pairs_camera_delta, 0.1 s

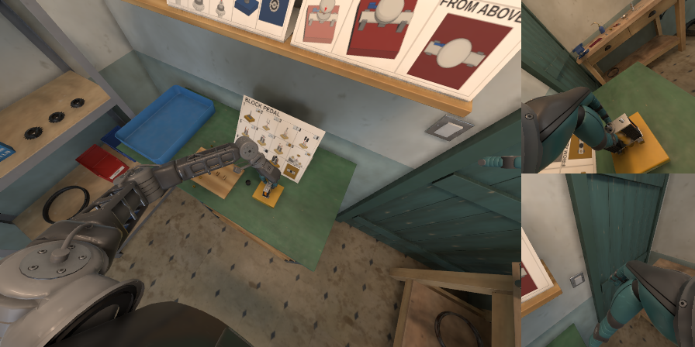R 415 -17 268, 0 -15 99, 100 1 0, 96, tips 15 -12 123, 21 106 124, 4 106 125, -13 107 122. L 39 45 775, 2 43 90, -89 -40 22, 11, tips 15 -28 125, 16 -64 126, 7 -45 63, -10 -43 56. Base. Head 31 64. Camera 846, 0 -44 -90

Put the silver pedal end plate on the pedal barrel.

L: position x=+0 y=+0 z=+0 grip=+5 thumb thumb_x=+0 thumb_y=+4 thumb_z=+0 index index_x=+0 index_y=-4 index_z=+0 middle middle_x=+0 middle_y=+0 middle_z=+0 ring ring_x=+0 ring_y=+0 ring_z=+0
